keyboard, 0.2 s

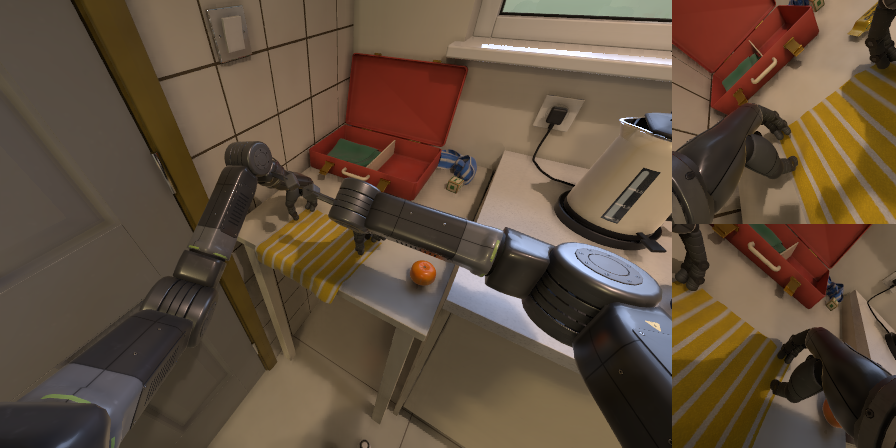R 62 472 439, -3 100 2, 52 0 85, 35, tips 15 22 125, 23 72 125, 7 72 125, -10 40 66, -21 39 60. L -97 473 560, 3 100 -2, -64 0 -77, 35, tips 15 -21 125, 24 -72 126, 6 -71 126, -9 -40 66, -22 -39 60. Base. Head 13 38. Camera 1336, -1 68 73, 100 2 0

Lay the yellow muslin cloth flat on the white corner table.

R> f2 x1 L> d1 f2 x1
